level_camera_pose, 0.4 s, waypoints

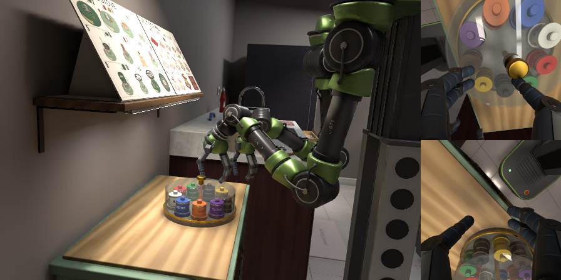R 149 358 1259, 1 100 0, 67 -1 -74, 53, tips 0 -36 146, 12 34 146, -12 34 147. L 30 332 1113, -1 100 1, -91 -1 42, 58, tips 0 42 146, 12 -33 147, -12 -33 146. Base. Camera 477, 1 18 98, 100 -5 0
R537590565501600500567499426053t500500500i500500500m500500500 L507583528499600501409499542058t500500500i500500500m500500500 B500500500

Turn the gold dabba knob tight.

R537589564501600500567499426052m500500499 L507583519500600500409500541045t500487499 B500500501
